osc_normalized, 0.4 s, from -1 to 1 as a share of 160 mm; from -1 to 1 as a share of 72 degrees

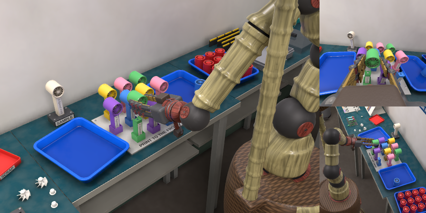R 350 367 970, 93 15 -34, 21 -97 15, 47. Base. Camera -565 781 1660, 72 -38 -58, -47 -88 -1

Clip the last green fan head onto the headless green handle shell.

[-0.041, 0.044, -0.177, 0.095, -0.023, 0.007, 0.43, 0.000, 0.000, 0.000]
